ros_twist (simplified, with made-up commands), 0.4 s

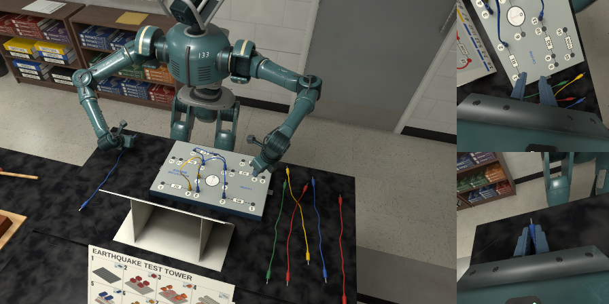R 277 -268 815, -79 2 -61, 3 100 0, 12. L 464 378 994, -16 -25 -96, -82 57 -1, 26. Base. Camera 1206 443 1883, -66 -16 -73, -26 97 2

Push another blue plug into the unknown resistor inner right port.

right_twist: {linear: {x: 0.001, y: 0.003, z: 0.017}, angular: {x: 0.00, y: 0.00, z: 0.00}}
right_gripper: {position: 0.000}
left_twist: {linear: {x: 0.001, y: 0.002, z: 0.000}, angular: {x: 0.00, y: 0.00, z: 0.00}}
left_gripper: {position: 0.026}
cmd_vel: {linear: {x: 0.000, y: 0.000}, angular: {z: 0.000}}
